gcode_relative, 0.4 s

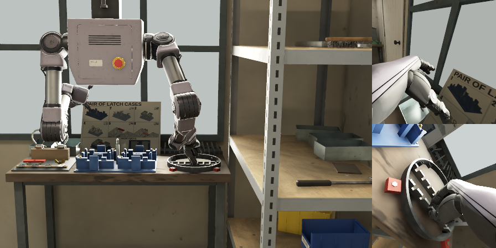R 172 -368 23, 7 -34 -94, 100 7 5, 4, tips 14 38 124, 21 57 125, 5 56 125, -12 43 55, -28 40 50. L 450 199 256, 75 -25 -61, -46 -86 -22, 96, tips 15 12 123, 26 -105 124, 5 -106 125, -16 -106 122, -40 -102 103. Base. Camera -1863 -237 589, 98 -4 -18, -4 -100 1

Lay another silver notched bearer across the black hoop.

T1 G91 G1 X0.0 Y0.0 Z0.0 A0.0 B0.0 C0.0 S8.8
T1 M100 (thumb) -0.2 -3.6 0.4
T1 M100 (index) 0.2 3.9 0.2
T1 M100 (middle) 0.0 3.7 0.3
